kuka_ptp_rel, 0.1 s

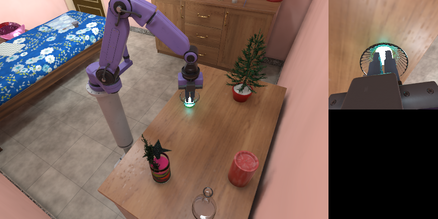R joints 19 -41 21 114 0 45 83, 438 88 47, 0 0 -100, -87 -50 0, 10. Camera 698 -471 654, -39 55 -74, 85 52 -7

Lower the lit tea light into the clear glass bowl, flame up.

GRIP(21.0)
